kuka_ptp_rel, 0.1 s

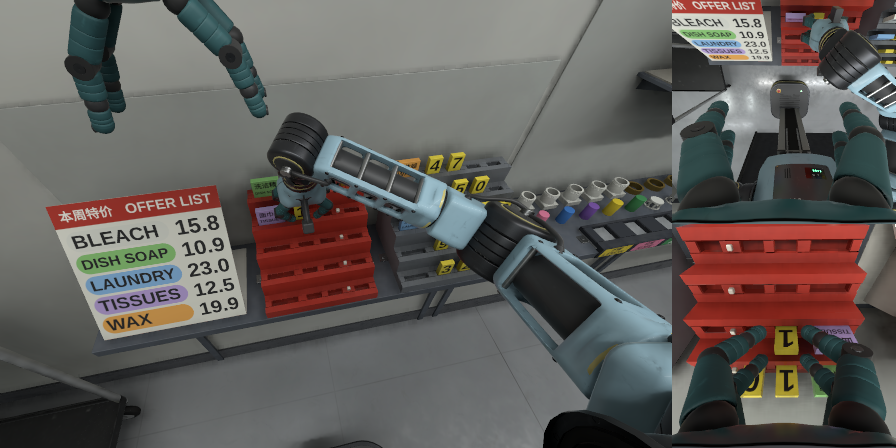R joints 64 15 -62 89 -137 97 149, 562 -34 1014, 39 0 -92, 0 100 0, 35, tips 19 -26 131, 19 25 131, -19 27 132, -19 -27 131. L joints 153 15 -122 77 -31 98 -41, 418 69 1319, 0 0 -100, 0 -100 0, 112, tips 19 66 131, 19 -66 131, -19 -66 131, -19 66 131. Torso joints 752. Base. Head -11 49. Camera 131 -15 1449, 65 -13 -75, -20 -98 0

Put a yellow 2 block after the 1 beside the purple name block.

R: PTP_REL {A1 -1.38, A2 4.01, A3 1.05, A4 3.52, A5 0.87, A6 -0.13, A7 -0.71}
R: GRIP(34.8)
L: PTP_REL {A1 -0.03, A2 -0.04, A3 0.00, A4 -0.06, A5 0.00, A6 0.01, A7 -0.01}
